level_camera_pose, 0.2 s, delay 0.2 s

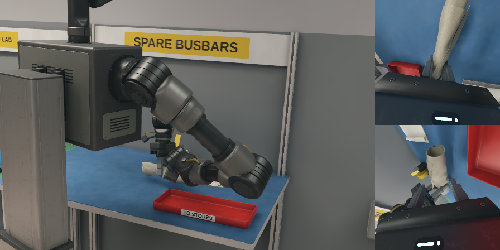R -30 537 1489, -7 48 87, -35 81 -47, 60. L -77 576 1564, 2 96 -26, 58 20 79, 19. Base. Camera 1514, 1 23 97, 100 -4 0
R492634622493548587465581453060 L481644641502596474558520579019 B500500500

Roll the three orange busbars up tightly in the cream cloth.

R491635625496544590467584457060 L481639642485586451552549570014
